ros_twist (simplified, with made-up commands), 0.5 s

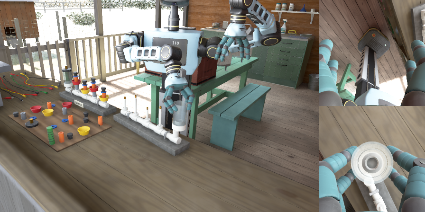R 592 184 1091, 48 33 -81, 60 -80 2, 36, tips 19 -26 130, 19 26 131, -19 28 131, -19 -27 131. L 349 341 1254, 0 0 -100, 64 -77 0, 112, tips 19 66 131, 19 -66 131, -19 -66 131, -19 66 131. Base. Camera 1413 355 1465, -88 -27 -40, -31 95 3

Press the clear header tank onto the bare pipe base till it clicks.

right_twist: {linear: {x: -0.073, y: -0.033, z: -0.029}, angular: {x: -0.01, y: 0.04, z: 0.02}}
right_gripper: {position: 0.021}
right_thumb: {thumb_x: 0.000, thumb_y: 0.000, thumb_z: 0.000}
right_index: {index_x: 0.000, index_y: 0.000, index_z: 0.000}
right_middle: {middle_x: 0.000, middle_y: 0.000, middle_z: 0.000}
right_ring: {ring_x: 0.000, ring_y: 0.000, ring_z: 0.000}
left_twist: {linear: {x: 0.000, y: 0.000, z: 0.000}, angular: {x: 0.00, y: 0.00, z: 0.00}}
left_gripper: {position: 0.112}
left_thumb: {thumb_x: 0.000, thumb_y: 0.000, thumb_z: 0.000}
left_index: {index_x: 0.000, index_y: 0.000, index_z: 0.000}
left_middle: {middle_x: 0.000, middle_y: 0.000, middle_z: 0.000}
left_ring: {ring_x: 0.000, ring_y: 0.000, ring_z: 0.000}
cmd_vel: {linear: {x: 0.000, y: 0.000}, angular: {z: 0.000}}
